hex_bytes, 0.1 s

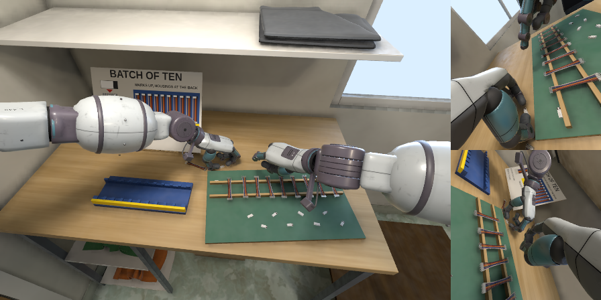R 167 533 439, 14 90 40, -74 -17 65, 0, tips 45 96 117, 41 136 150, 7 49 80. L -11 628 528, 7 100 2, -94 7 -33, 9, tips 24 -37 133, 26 -79 135, 8 -54 93. Base. Head 0 46. Camera 629, 0 72 70, 100 0 0

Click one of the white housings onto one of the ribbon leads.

800800800800800800FFF8008008008008008008008008007FB80480F800800800EC0800800800800800800800800800800800800800800
